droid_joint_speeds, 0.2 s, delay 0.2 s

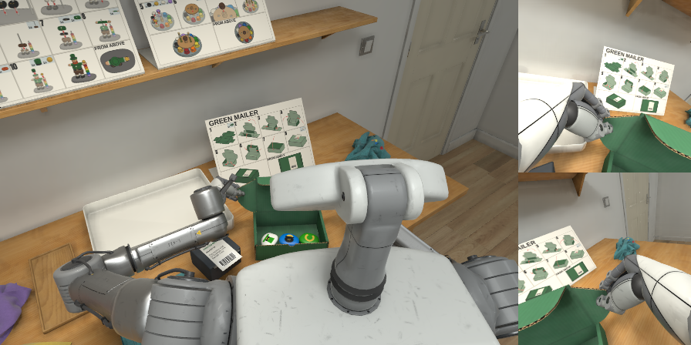R joints 22 34 -31 119 9 -69 103, 666 -167 996, 40 63 -67, 82 -57 -4, 0, tips 17 43 134, 25 58 135, 7 60 135, -11 56 132. L joints 37 52 -55 118 9 -58 129, 675 149 997, 37 -65 -66, -85 -53 4, 0, tips 17 -43 134, 24 -58 135, 7 -59 137, -11 -53 130. Torso joints 783. Base. Camera -211 137 1780, 78 -5 -62, -7 -100 -2

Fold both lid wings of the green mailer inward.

[-0.04, -0.20, -0.05, 0.05, -0.38, -0.27, 0.20, 1.00, 0.000, 0.000, 0.000, 0.003, 0.004, 0.006, 0.000, 0.000, 0.000, 0.000, 0.000, 0.000, -0.05, -0.13, 0.00, 0.09, -0.20, -0.37, 0.16, 1.00, -0.002, 0.005, 0.004, 0.000, 0.000, 0.000, 0.000, 0.000, 0.000, 0.000, 0.006, -0.001, -0.001, 0.000, 0.000, 0.00]
